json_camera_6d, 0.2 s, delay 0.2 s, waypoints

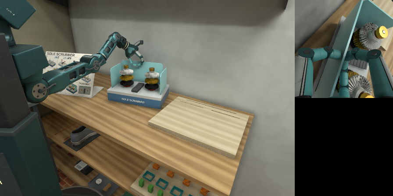R -36 -224 1227, 61 79 10, -38 41 -83, 1, tips 0 -14 136, 4 3 137, -6 4 137. Base. Camera 1366, 0 -89 -45
{"arm": {"position": [-0.036, -0.224, 1.227], "rotation": [0.693, -0.467, -0.549, -0.384, 0.405, -0.830], "gripper": 0.001, "thumb": [0.000, -0.014, 0.136], "index": [0.004, 0.003, 0.137], "middle": [-0.006, 0.004, 0.137]}, "base": [0.000, 0.000, 0.000]}

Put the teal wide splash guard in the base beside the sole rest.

{"arm": {"position": [-0.028, -0.219, 1.223], "rotation": [0.693, -0.467, -0.549, -0.384, 0.405, -0.830], "gripper": 0.004, "thumb": [0.000, -0.002, 0.128], "index": [-0.014, -0.007, 0.120], "middle": [0.011, -0.006, 0.120]}, "base": [0.000, 0.000, -0.001]}
